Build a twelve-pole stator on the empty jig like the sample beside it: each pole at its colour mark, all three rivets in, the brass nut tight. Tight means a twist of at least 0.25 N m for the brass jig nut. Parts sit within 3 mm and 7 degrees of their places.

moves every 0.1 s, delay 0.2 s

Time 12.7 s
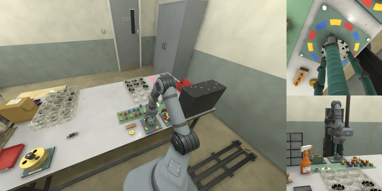C539 R517692386500600500600500510075e528569357

hold
R500501500500500500513
hold
hold
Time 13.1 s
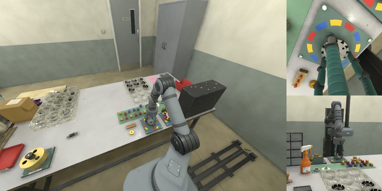C539 R517694387500600500600500510075e527570357

hold
hold
hold
R500495499
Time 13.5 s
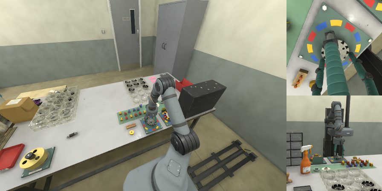C539 R517694387500600500600500510088e527570357

R500486500
R499473501
R497461503500501500500
R487463512500502500460
